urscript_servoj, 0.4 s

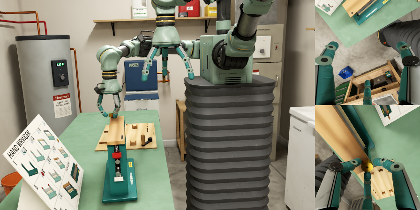R joints 97 -12 -103 57 -106 99 -87, 532 131 236, 0 0 -100, 54 -84 0, 34, tips 0 -25 147, 22 13 147, -22 12 147. L joints 5 125 7 119 -85 100 -94, 317 413 426, 0 0 -100, 0 -100 0, 142, tips 0 82 147, 71 -41 147, -71 -41 147. Torso joints 503. Base. Camera 391 1332 539, -4 -97 -22, -100 5 -3
servoj([1.6962, -0.2018, -1.7900, 0.9875, -1.8588, 1.7198, -1.5104]) # right
rq_move(193) # right
set_thumb([0.000, -0.025, 0.147]) # right
set_index([0.022, 0.013, 0.147]) # right
set_middle([-0.022, 0.012, 0.147]) # right
servoj([0.0787, 2.1815, 0.1137, 2.0695, -1.4775, 1.7384, -1.6341]) # left
rq_move(0) # left
set_thumb([0.000, 0.082, 0.147]) # left
set_index([0.071, -0.041, 0.147]) # left
set_middle([-0.071, -0.041, 0.147]) # left
set_torso([0.503])
set_base([0.000, 0.000, 0.0000])

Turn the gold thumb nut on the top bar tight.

servoj([1.7262, -0.2162, -1.8549, 0.9748, -1.7702, 1.6756, -2.6101]) # right
rq_move(212) # right
set_thumb([0.000, -0.019, 0.147]) # right
set_index([0.017, 0.010, 0.147]) # right
set_middle([-0.017, 0.009, 0.147]) # right
set_base([0.000, 0.000, 0.0001])
